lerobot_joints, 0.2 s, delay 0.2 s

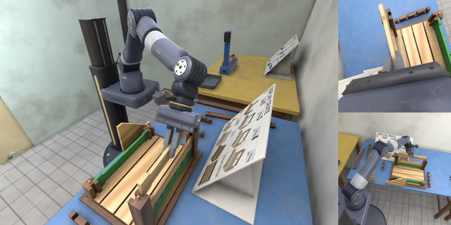R joints 33 58 42 -31 64 -112, 578 -456 956, -1 -54 -84, -100 2 0, 9. Torso joints 460. Base. Camera 735 -723 1293, -41 72 -56, 88 48 -3
{"j1.pos": 32.7, "j2.pos": 58.1, "j3.pos": 42.3, "j4.pos": -31.0, "j5.pos": 64.4, "j6.pos": -111.6, "grip.pos": 8, "t1.pos": 460.2, "forward.pos": 0.0, "left.pos": 0.0, "turn_left.pos": 0.0}

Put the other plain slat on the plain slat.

{"j1.pos": 32.7, "j2.pos": 59.3, "j3.pos": 44.0, "j4.pos": -31.7, "j5.pos": 61.9, "j6.pos": -110.0, "grip.pos": 0, "t1.pos": 460.2, "forward.pos": 0.0, "left.pos": 0.0, "turn_left.pos": 0.0}
